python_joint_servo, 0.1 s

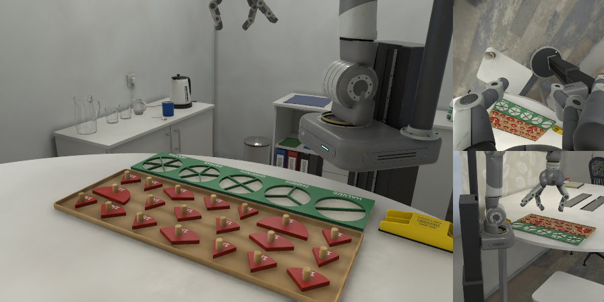R joints 5 -3 -50 93 -39 109 106, 279 -352 349, -2 0 -100, -96 28 2, 63, tips 0 -53 176, 30 125 157, 0 34 178, -30 125 157. Torso joints 920. Base. Camera 666 904 393, -26 -90 -35, -96 27 1
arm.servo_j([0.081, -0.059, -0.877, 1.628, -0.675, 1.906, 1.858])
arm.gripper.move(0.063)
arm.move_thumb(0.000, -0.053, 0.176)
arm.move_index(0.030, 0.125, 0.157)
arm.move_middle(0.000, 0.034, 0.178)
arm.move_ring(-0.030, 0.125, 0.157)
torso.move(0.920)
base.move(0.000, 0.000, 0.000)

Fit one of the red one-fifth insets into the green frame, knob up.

arm.servo_j([0.015, -0.101, -0.798, 1.700, -0.677, 1.851, 1.783])
arm.gripper.move(0.043)
arm.move_thumb(0.000, -0.041, 0.176)
arm.move_middle(0.000, 0.022, 0.178)
